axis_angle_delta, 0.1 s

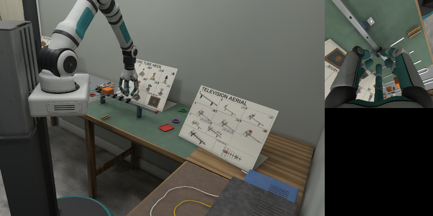R 376 414 139, 0 0 -100, -67 74 0, 32, tips 0 -23 146, 23 -7 147, 14 19 147, -14 19 146, -22 -7 147. Base. Camera 226 -1012 676, 23 89 -40, 97 -22 7

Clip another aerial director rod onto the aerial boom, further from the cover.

position: 0.0 0.0 0.0; gripper: 3.2; thumb: 0.0 0.0 -0.1; index: 0.0 0.0 0.0; middle: 0.0 0.0 0.0; ring: 0.0 0.0 0.0; little: 0.0 0.0 0.0
base: 2.2 -0.5 0.0
